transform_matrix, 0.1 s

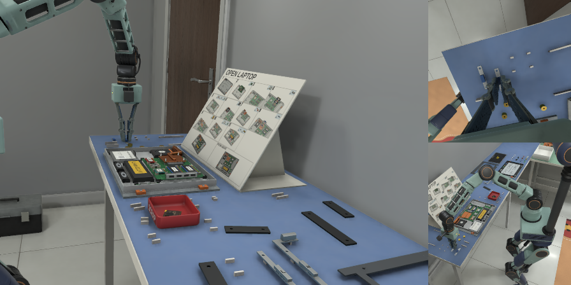R 557 213 15, 0 0 -100, 95 -31 0, 8. Base. Camera -89 -987 329, 65 73 -23, 76 -65 7
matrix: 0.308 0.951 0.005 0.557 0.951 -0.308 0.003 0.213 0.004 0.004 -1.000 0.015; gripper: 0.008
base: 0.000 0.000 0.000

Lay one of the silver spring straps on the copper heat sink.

matrix: 0.308 0.951 0.005 0.557 0.951 -0.308 0.003 0.213 0.004 0.004 -1.000 0.018; gripper: 0.000
